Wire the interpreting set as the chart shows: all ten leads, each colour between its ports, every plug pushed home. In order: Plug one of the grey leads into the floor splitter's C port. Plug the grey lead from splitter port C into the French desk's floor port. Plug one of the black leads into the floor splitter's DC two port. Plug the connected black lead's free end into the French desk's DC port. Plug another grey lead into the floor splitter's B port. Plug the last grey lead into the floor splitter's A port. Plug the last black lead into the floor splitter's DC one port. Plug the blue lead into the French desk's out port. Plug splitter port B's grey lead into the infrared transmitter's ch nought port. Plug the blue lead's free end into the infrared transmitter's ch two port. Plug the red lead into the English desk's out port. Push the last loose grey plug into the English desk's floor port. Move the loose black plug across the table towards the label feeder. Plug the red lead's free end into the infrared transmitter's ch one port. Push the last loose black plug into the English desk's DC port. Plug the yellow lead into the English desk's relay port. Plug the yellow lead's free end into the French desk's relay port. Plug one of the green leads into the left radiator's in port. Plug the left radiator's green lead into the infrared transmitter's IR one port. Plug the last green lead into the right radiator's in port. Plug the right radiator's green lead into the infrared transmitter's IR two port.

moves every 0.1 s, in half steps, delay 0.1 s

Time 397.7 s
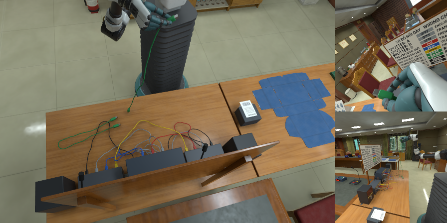C563 R516637404594533507508501400003t516534624i516558625m507545563r490543556l478542551e447695459

R549608535499510507500
R550608534499510507500t504530486i505472486
R552608533499510507500t503522491i504480491m500500499r500500499
R553608530499508507500t502515495i502487495l500500499
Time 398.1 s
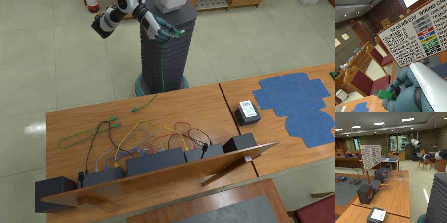C563 R525658410593537501501500400003t516534624i517558625m507545563r490543556l478542551e435702469

R552606529499508507500i500486494
R549604528500510509500t504514495i499485494
R548602526502510508500m500500501l501500501
R548598526501510506500t503518494i503482494
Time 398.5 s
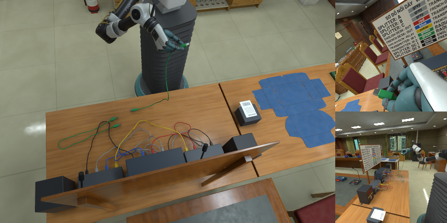C563 R533679415591542495495500400003t517534624i516559625m507545562r490543555l477542550e448723472

R546594525499508507500t502521492i504479491
R538576523499508507500t502524490i505475489
R528556519t502527488i503472486
R517530511t504530486i501469483
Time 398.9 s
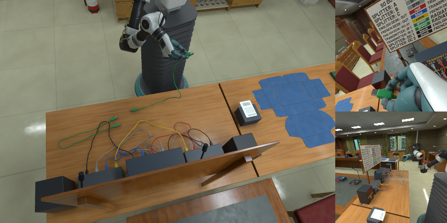C563 R541696419589545491489500401003t517534624i518559625m507545563r490543555l478542551e473745482

R507512505i506470485
Rt503523491i504477490m500500499
Rt502514495i503485494l500500499
Ri502485495
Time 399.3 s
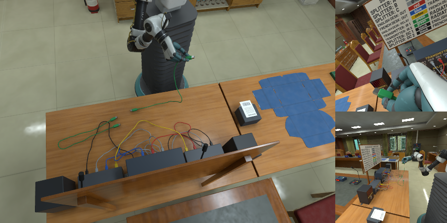C563 R542699420589545490489500401003t518534624i516559625m507545562r490543555l478542551e475746484

hold
R504496503500502500500m499500501l501500500
R504496500t501513496i503484494
R506496499
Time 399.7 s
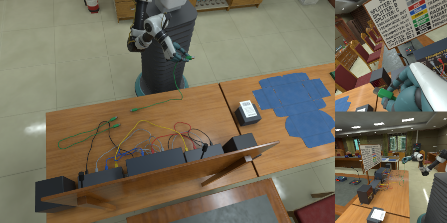C563 R542699420589545490489500401003t518534624i516560626m506545562r490543555l478542550e477747484

hold
hold
Rt500515495l500500501
hold
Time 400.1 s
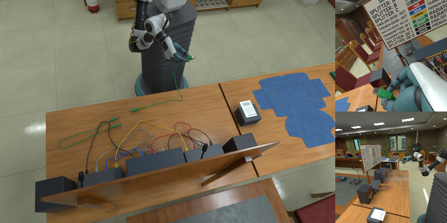C563 R542699419589545490488500401003t518533624i516559625m506545563r490543555l478542550e478747484

hold
hold
hold
B503501506
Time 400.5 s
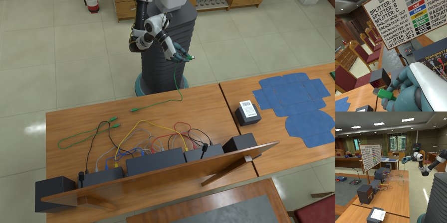C563 R542699420589545490488500401003t518534624i516559625m506545563r490543555l478542551e478747484

B509504517
B516508530
B522511543
B528514555
